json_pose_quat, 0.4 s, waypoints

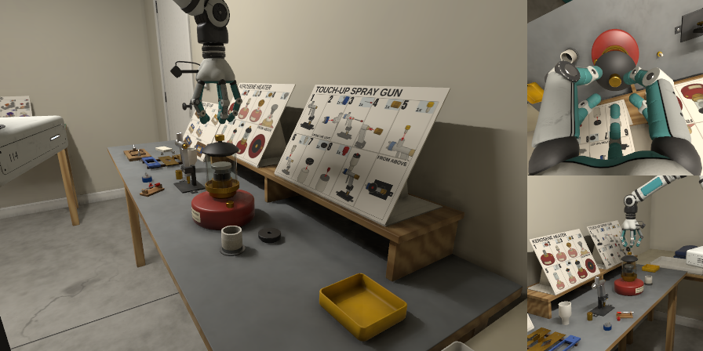R 531 233 298, 0 0 -100, 83 56 0, 57, tips 0 -44 147, 31 -10 147, 19 26 147, -19 26 147, -31 -10 147. Camera 454 -646 402, 22 93 -30, 97 -23 -1
{"arm": {"position": [0.531, 0.233, 0.298], "rotation": [0.001, -0.469, -0.883, 0.001], "gripper": 0.057, "thumb": [0.000, -0.044, 0.147], "index": [0.031, -0.010, 0.147], "middle": [0.019, 0.026, 0.147], "ring": [-0.019, 0.026, 0.147], "little": [-0.031, -0.010, 0.147]}}

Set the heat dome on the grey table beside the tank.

{"arm": {"position": [0.532, 0.232, 0.291], "rotation": [0.001, -0.482, -0.876, 0.002], "gripper": 0.042, "thumb": [0.000, -0.036, 0.146], "index": [0.026, -0.009, 0.147], "middle": [0.016, 0.021, 0.147], "ring": [-0.016, 0.021, 0.147], "little": [-0.026, -0.008, 0.147]}}
